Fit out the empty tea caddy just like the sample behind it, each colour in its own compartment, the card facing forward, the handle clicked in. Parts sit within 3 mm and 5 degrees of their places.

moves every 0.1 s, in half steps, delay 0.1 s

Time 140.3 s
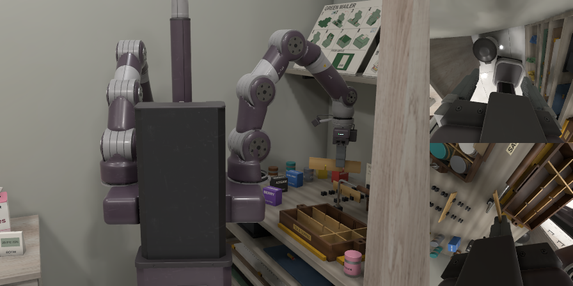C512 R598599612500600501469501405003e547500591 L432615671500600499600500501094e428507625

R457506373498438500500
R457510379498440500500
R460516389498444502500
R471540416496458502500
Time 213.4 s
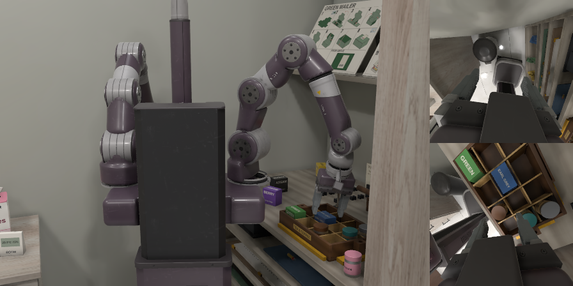C512 R577618559490597524598514488066e550504563 L431615671500600499600500501094e428509623

R531486467472596519500
R531484467471598515500
R529484467471598513500
R529484465471598511500
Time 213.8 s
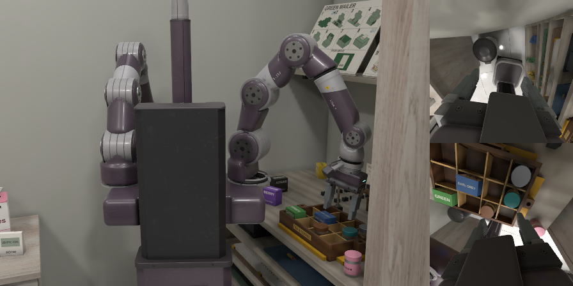C512 R583615552489599511565516425066e552503564 L432615671500600499600500501094e428509623

R525486466472598506500
R523490464472598502500
R511500461470598501500
R498512458470598499500
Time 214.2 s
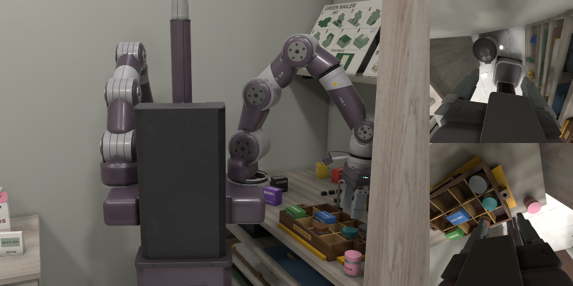C512 R589613545489599500500500400066e553504565 L432615671500600499600500501094e428509623

R492518457471598494500
R488522455471598490500
R486522455471598486500
R484522455471598484500
